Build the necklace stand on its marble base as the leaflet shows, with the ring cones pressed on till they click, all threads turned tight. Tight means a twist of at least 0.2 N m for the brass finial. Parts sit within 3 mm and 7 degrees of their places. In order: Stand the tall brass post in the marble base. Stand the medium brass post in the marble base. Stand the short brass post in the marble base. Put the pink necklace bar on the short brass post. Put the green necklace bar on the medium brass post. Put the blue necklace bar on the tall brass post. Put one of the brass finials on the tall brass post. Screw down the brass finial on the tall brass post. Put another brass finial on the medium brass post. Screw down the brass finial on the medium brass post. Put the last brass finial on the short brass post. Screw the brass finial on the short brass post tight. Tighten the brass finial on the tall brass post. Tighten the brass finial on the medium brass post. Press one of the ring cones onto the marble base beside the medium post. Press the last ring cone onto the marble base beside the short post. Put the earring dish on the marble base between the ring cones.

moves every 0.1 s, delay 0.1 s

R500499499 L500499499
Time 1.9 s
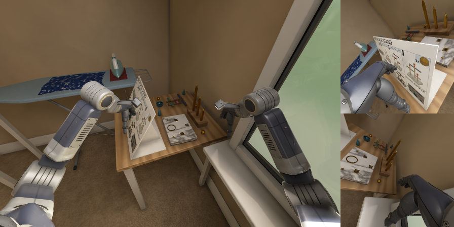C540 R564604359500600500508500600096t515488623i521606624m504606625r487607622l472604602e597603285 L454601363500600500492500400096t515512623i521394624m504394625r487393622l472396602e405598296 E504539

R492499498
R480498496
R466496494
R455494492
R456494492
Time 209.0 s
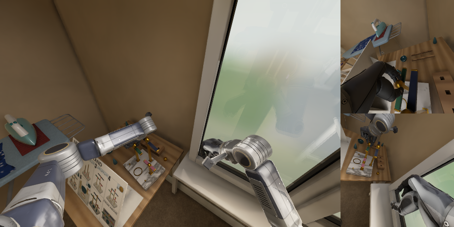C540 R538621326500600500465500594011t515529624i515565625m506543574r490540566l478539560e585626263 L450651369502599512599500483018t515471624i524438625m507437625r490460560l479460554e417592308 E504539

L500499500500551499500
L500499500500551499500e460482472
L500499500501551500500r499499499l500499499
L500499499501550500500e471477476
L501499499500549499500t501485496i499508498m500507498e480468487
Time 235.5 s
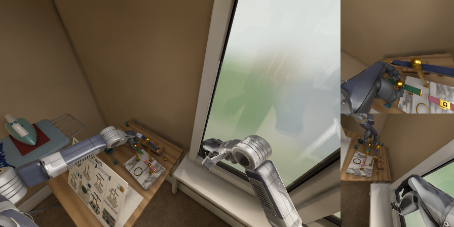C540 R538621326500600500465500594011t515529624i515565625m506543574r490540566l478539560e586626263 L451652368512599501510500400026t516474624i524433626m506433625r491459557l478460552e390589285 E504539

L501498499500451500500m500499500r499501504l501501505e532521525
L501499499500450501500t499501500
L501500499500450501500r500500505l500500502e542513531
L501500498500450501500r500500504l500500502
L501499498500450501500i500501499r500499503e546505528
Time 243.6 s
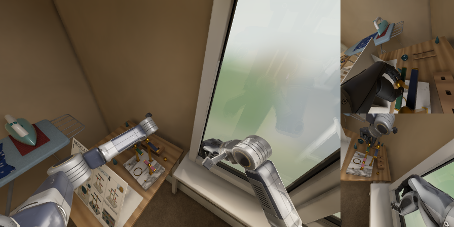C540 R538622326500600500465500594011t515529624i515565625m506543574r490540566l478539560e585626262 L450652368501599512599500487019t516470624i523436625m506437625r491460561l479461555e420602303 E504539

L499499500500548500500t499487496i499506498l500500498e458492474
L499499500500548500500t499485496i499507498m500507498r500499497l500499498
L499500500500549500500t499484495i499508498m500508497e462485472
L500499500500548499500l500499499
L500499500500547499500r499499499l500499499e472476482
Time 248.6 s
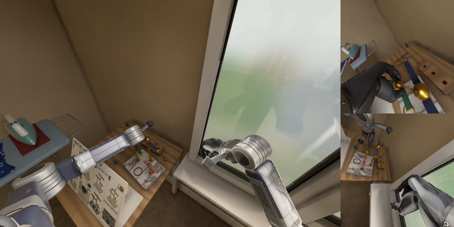C540 R538621326500600500465500594011t515529624i515565625m506543574r490540566l478539560e586625263 L451652368508599510579500439028t515475624i523432625m506431625r490459562l478461556e405600294 E504539

L501499498500451501500r500500502e546502527
L501500498499451501500l500500502
L502499499500457501500t500495500i500504500m500505500r500501502
L502499498500476500500
L500499498t500495500i500505500m500501500
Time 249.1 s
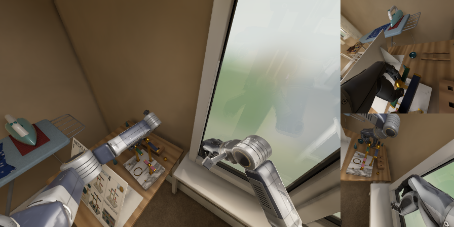C540 R538622326500600500465500594011t515529624i515565625m506543574r490540566l478539560e585626263 L451652368498599512599500514026t515474625i523433625m507432626r490459565l478461559e428602307 E504539

Lt499495500i500502500
Lt500495498i500502499m499504498
Lt500490496i499505498m499508497r500500497l501499498
Lt501489496i499506498
L500499499500507500500r500500497l501499497
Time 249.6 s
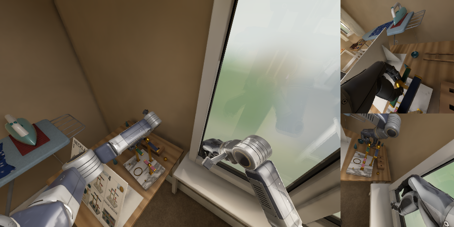C540 R538621326500600500465500594011t515529624i515565625m506543574r490540566l478539560e586626263 L451652368498599512598500520020t515470624i524435625m506434625r490459564l479461558e430602307 E504539

L500499499500527500500t501489497m500507498r500500497e477500492
L500499499501545500500r500500497l500500498
L499498498501553500500t499488497i499506499r500500497l500500498e453498476
L499498498500554500500r500500497l500500498
L499499499500554500500t499486496i499507498m500507498l500499498e453490469
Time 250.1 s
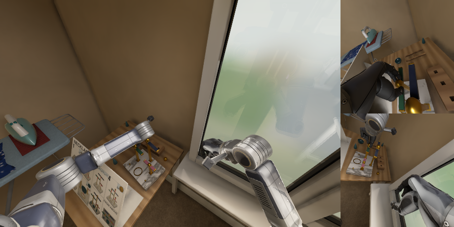C540 R538621326500600500465500594011t515529624i515565625m506543574r490540566l478539560e586626263 L451652368505599511589500454019t517469624i523436625m506435625r490460560l479460554e415602300 E504539

L499499499500555499500t499485495m500508497r500499497l500499498
L499499499500555499500l500499498e460481470
L500498499501547500500i499507498l500499498
L500498500501527500500r500499499
hold
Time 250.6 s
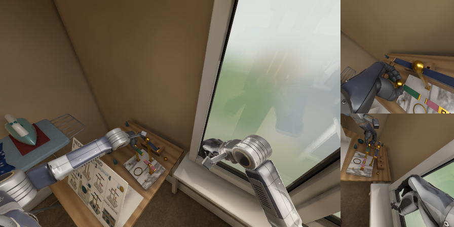C540 R539621326500600500465500594011t515529624i515565625m506543574r490540566l478539560e586626263 L451652367511599502517500401018t517469624i523436625m506435625r490459557l478458551e394594285 E504539

hold
hold
L500498499t498485495r499499499
Lt498486496m500507498
Lt499494498i500503499m500503499
Lt501500500i500499500m500500499r501501501
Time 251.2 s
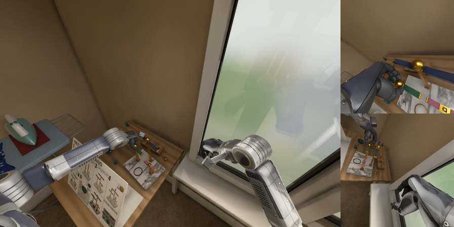C540 R538621326500600500465500594011t515529624i515565625m506543574r490540566l478539560e586626263 L451652367512599502514500401019t516469624i523436625m506435625r490457556l478458551e392593284 E504539

L501499499500501500500t500502500i500498500m500498500
Lt500503500i500497500m500497500
L500499499500484500500i500497500e508506507
L500500499499461500500t500502500i500498500
L501500499500448500500t499502500r499500503l500501501e536521527
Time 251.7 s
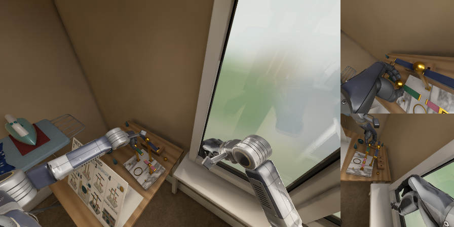C540 R539621326500600500465500594011t515529624i515565625m506543574r490540566l478539560e586626263 L451652368512599504530500405026t516473624i524432625m506432625r491458557l478458551e393594285 E504539

L501500499500445500500r499501504l501502505
L501499499500445501500r500501507l500502504e547511534
L501500497500444501500t499501500l501501506
L501499498500444501500r500500504e551502530
L502500498499446501500t499499500i500501500m500501500r500500503l501500504
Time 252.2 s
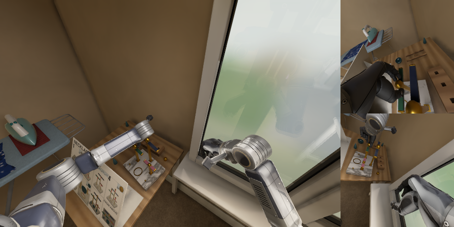C540 R538621326500600500465500594011t515529624i515565625m506543574r490540566l478539560e586626263 L450652368505599512594500466028t516474624i524432625m506432625r490459563l478460556e415603300 E504539

L502499498499462501500t500496500i500504500m500505500
L501499497500484500500i500504500
L499499498t500496500i500504500m500505500
Lt499500500i500501500m500501500
Lt500493498i500503499m500503498r500500499l500500499
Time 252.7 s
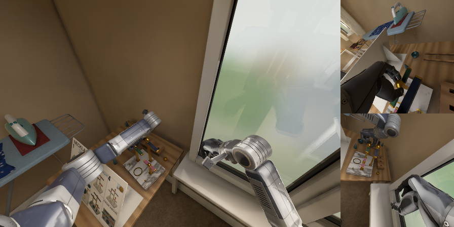C540 R538621326500600500465500594011t515529624i515565625m506543574r490540566l478539560e585626263 L450652367498599512598500521022t515472624i524435625m506435626r490459566l479461560e429602307 E504539

Lt501487496i499505498m500506497r500500497l500500497
Lt502483495i499507498m500508497
Lt502485496r500500497l501500497
L500499499500504500500i499508498m500508497r500500497
L500499499500516500500t501485496l500500498
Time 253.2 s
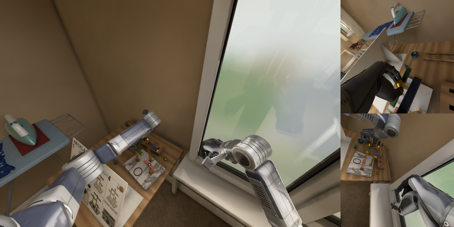C540 R538621326500600500465500594011t515529624i515565625m506543574r490540566l478539560e585626263 L451652368498599512598500520019t516470624i524436625m506436625r491460563l479460556e429602307 E504539

L500499498500526500500r500500497l500500498e478500491
L499499498500531500500
L499499498500528500500r499500497l500499498
L500499498500516500500
L501499499
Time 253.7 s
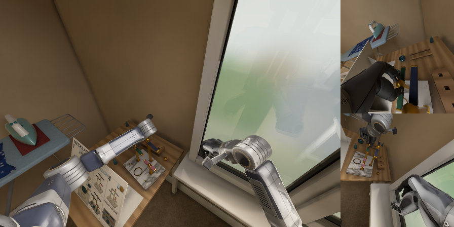C540 R538622326500600500465500594011t515529624i515565625m506543574r490540566l478539560e586626263 L451652367503599511597500475019t517470624i524436625m506437625r490460559l479460553e419603302 E504539

Lt498485495r500499498l500499498
hold
hold
L499499498501513500500t497485495r500498499e487497494
L498499498501526500500
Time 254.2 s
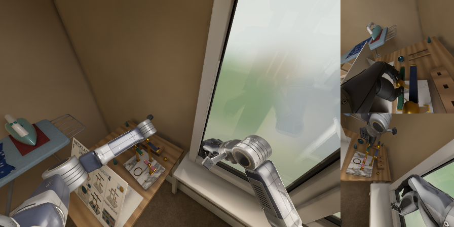C540 R538622326500600500465500594011t515529624i515565625m506543574r490540566l478539560e586626263 L451652367503599511596500471018t518470624i524436625m506437625r490459556l478459551e418603301 E504539

L498499498500531500500
L499499499500529500500
L500499499500519500500e483495490
Lt495486495m500506498
hold
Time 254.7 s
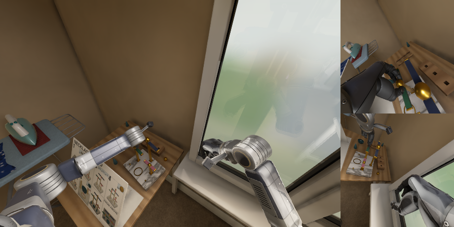C540 R539622326500600500465500594011t515529624i515565625m506543574r490540566l478539560e586626263 L450652367507599509574501433018t518469624i524435625m506437625r490457556l478459551e406601294 E504539

hold
hold
L500499498500490499500
L501499498500482500500t495489497i499507498m500504499
L502499499500487500500t499496499i500502499m500502499
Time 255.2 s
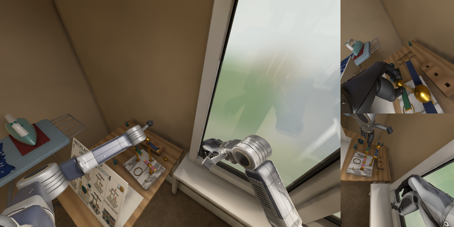C540 R539621326500600500465500594011t515529624i515565625m506543574r490540566l478539560e586626263 L450652367507599510580500440018t516470624i524436625m506437625r490457556l478459551e407602295 E504539

L501499500t502500500i500499500m500500499
L500499500t502502500i500497500m500499500
L500499499500500500500t501503500i500496500m500497500
L500499499
Lm500498500
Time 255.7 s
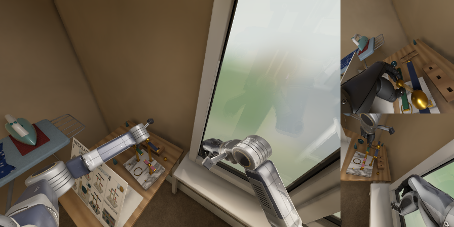C540 R538621326500600500465500594011t515529624i515565625m506543574r490540566l478539560e586626263 L451652368506599510585500447025t518473624i524432625m506434625r490457556l478459551e410602297 E504539

Lt499501500m500498500r500503503l501502503
Lt498501500r500502506l500502505
Lr500502506l500502505
Lr500500503l500500502
Lt499497500i499504500m500504500r500500505l501500504
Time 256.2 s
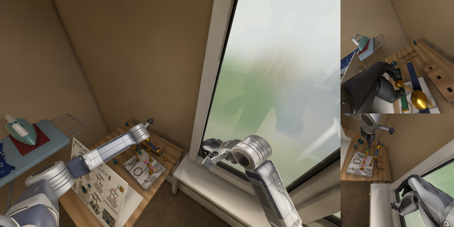C540 R538621326500600500465500594011t515529624i515565625m506543574r490540566l478539560e586626263 L450652368506599510585500447028t516474624i524431625m506432625r490460562l478461556e410602297 E504539

Lt499496500
L501499499i500504500m500504500
Lt500496500i500504500m501500500
Lt500501500i500504500
Lt500498500i500501500m500502500
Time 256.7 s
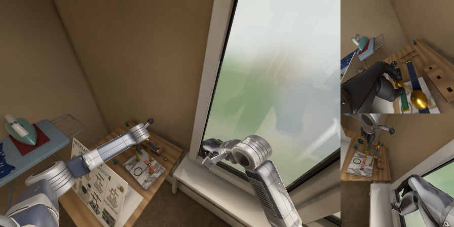C540 R538621326500600500465500594011t515529624i515565625m506543574r490540566l478539560e586626263 L451652368506599510585500447022t515472624i524436626m507434625r490460566l479461560e410602297 E504539

Lt500492498i499503499m499505499r500500498l500500499
Lt501487496i499505498m499507497r500500497l500500497
L500500499r500500497l501500497
L499500500500503500500i499506499m500507498r500500497
L498499501500506500500t501489497r500500497l501499498
L498499501500512500500r500500497l500500498e489495495
L498499501501518500500r500500497l500500498
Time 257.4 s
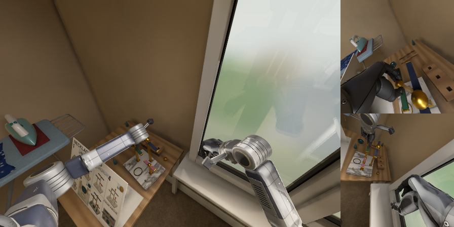C540 R538621326500600500465500594011t515529624i515565625m506543574r490540566l478539560e586626263 L450652368507599510583500444019t515470624i523436625m506436625r490460562l479461556e409602296 E504539

L497499501501522500500t499488497i500506498r500500497l500500498
L498499500500522500500
L499499500500518500500t497487497i499507498r500499498l500499498e486493491
L500499500500513500500t496486496i499507498m500507497
L501499499500508500500t496484495i499508497
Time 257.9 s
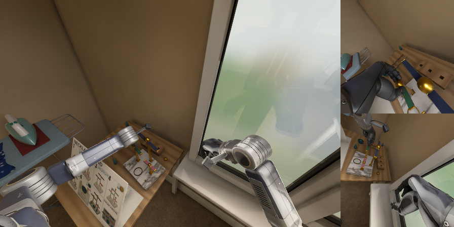C540 R538621326500600500465500594011t515529624i515565625m506543574r490540566l478539560e586626263 L449652369510599507557500418018t519469624i524437625m506437625r491460558l479460553e401599290 E504539

Lt495485495m500508497r499499499l500499499
hold
Lr499499499l500499499
L500499499501498500500
L500499499501490500500
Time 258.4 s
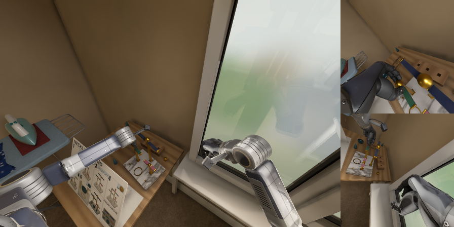C540 R538621326500600500465500594011t515529624i515565625m506543574r490540566l478539560e586626263 L449652369510599506552500415017t519469624i524437625m505436625r490458556l478458551e399599289 E504539

L501499499500484500500t495489497i499505499m501506498r500499500
L501499499500488500500t499496499i499502500m500502499
L500499499500495500500t502501500i500499500m500500499r500501500
Lt502502500i500498500m499499500r500501500
Lt501503500i500497500m500498500
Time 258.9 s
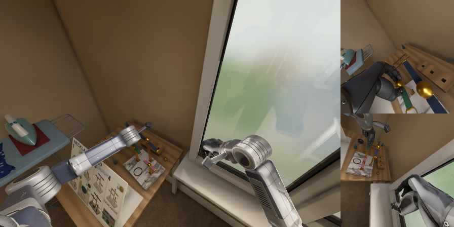C540 R538621326500600500465500594011t515529624i515565625m506543574r490540566l478539560e586626263 L449652369509599508566500425020t518471624i524436625m506435626r490458556l478458551e403601292 E504539

Li500497500m500497500
hold
Lt499502500i500498500r500501502l500501501
Lt498502500m501499500r500501506l501502505
Li499499500r500501505l500501504
